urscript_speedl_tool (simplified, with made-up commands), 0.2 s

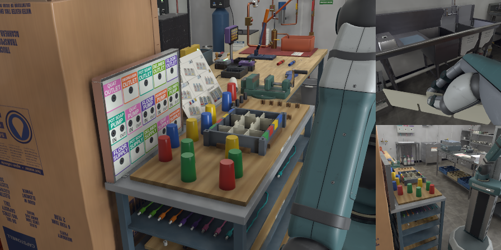R 60 497 215, 15 73 -67, -97 0 -23, 0, tips 14 38 123, 23 50 125, 6 52 124. Base. Camera 689, -2 37 93, 100 5 0

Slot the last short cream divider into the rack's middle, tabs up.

speedl(in_tool([-0.173, 0.024, -0.162, -0.23, 0.03, 0.31]), a=5)
rq_move(255)
set_thumb([0.000, 0.000, 0.000])
set_index([0.000, 0.000, 0.000])
set_middle([0.000, 0.000, 0.000])
set_base([0.000, 0.000, 0.00])
